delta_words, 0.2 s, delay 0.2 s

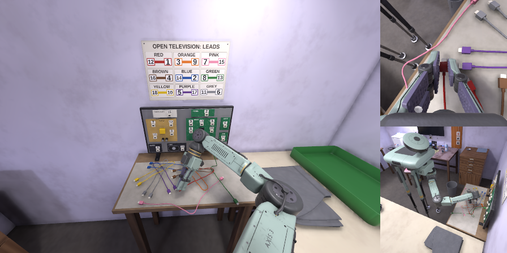R -44 512 403, -41 75 -52, -60 21 77, 13. Base. Head -3 27. Camera 565, 0 45 89, 100 0 0

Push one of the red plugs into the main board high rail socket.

R right 4 up 48 away 18 cw 25 close 13
